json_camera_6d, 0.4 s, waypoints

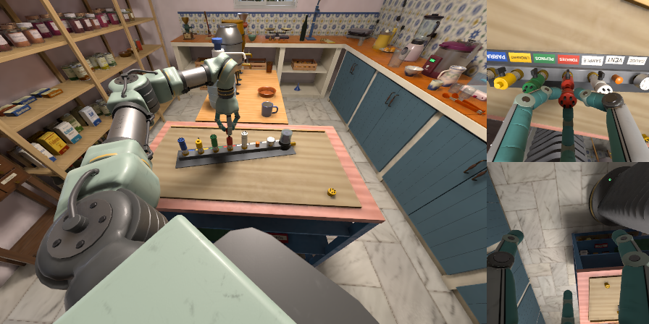R 530 231 203, 0 69 73, -78 -45 43, 142, tips 0 -82 147, 71 41 147, -71 41 147. L -64 -143 707, 0 69 72, 75 -48 46, 25, tips 0 19 146, 17 -10 146, -19 -11 146. Base. Head 39 46. Camera 575, 0 -69 -73
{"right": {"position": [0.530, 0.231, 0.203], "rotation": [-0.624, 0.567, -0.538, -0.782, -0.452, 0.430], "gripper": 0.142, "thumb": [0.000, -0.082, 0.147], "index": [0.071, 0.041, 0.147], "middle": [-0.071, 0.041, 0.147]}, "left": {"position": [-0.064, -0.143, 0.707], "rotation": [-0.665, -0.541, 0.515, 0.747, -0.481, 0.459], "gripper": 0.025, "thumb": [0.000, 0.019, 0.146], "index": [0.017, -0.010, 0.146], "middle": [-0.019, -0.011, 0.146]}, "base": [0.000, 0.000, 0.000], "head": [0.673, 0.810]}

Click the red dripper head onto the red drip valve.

{"right": {"position": [0.530, 0.231, 0.203], "rotation": [-0.624, 0.567, -0.538, -0.782, -0.453, 0.429], "gripper": 0.142, "thumb": [0.000, -0.082, 0.147], "index": [0.071, 0.041, 0.147], "middle": [-0.071, 0.041, 0.147]}, "left": {"position": [-0.063, -0.130, 0.722], "rotation": [-0.669, -0.538, 0.512, 0.743, -0.484, 0.462], "gripper": 0.010, "thumb": [0.000, 0.012, 0.143], "index": [0.008, -0.005, 0.142], "middle": [-0.011, -0.006, 0.143]}, "base": [0.000, 0.000, 0.000], "head": [0.674, 0.810]}
